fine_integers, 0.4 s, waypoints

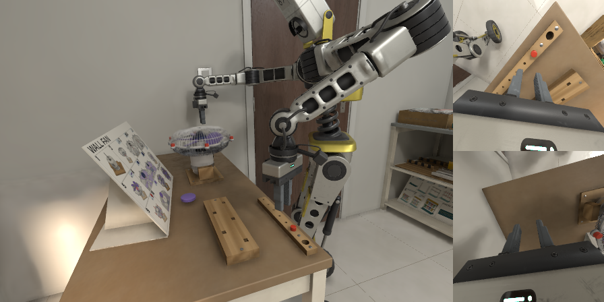R 599 -87 197, -1 0 -100, -56 83 0, 32. L 133 501 76, 0 0 -100, 45 89 0, 25. Base. Camera 101 1026 371, 30 -91 -28, -95 -30 -6
59875,-8656,19745,9237,-29959,-29,3218,13314,50114,7633,7334,30527,-36,2457,0,0,0

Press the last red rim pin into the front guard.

59868,-8642,19691,9237,-29954,-19,3218,10541,51996,5246,6969,30668,-17,2457,10,-6,-3
